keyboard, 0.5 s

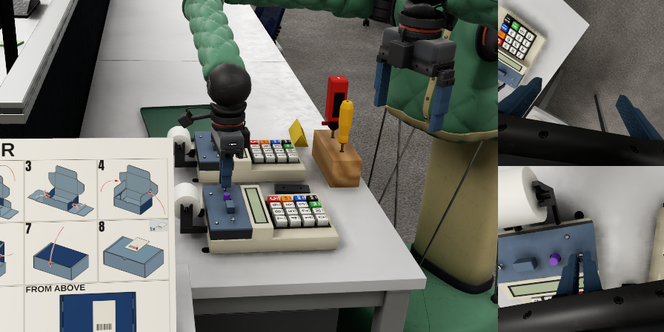R -18 626 1247, 0 100 0, -22 0 98, 8. L 268 357 986, 0 100 0, 55 0 -84, 110. Base. Camera 711, 2 43 90, 100 -5 0

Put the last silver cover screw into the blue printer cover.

R> d1 f10 x8
